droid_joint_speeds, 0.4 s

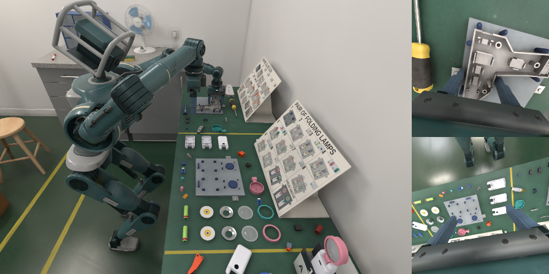R joints 136 26 -104 91 -49 97 -118, 406 -93 284, 0 0 -100, 0 100 0, 110. L joints 106 50 -120 71 106 -78 107, 544 391 21, 0 0 -100, -100 0 0, 70. Torso joints 264. Base. Camera 411 -849 695, 5 79 -61, 100 -3 4

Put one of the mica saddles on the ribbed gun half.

[0.00, 0.00, 0.00, 0.00, 0.00, 0.00, 0.00, 0.00, 0.14, 0.02, 0.07, 0.03, 0.00, -0.19, -0.02, 0.36, 0.000, 0.000, 0.000, 0.000]
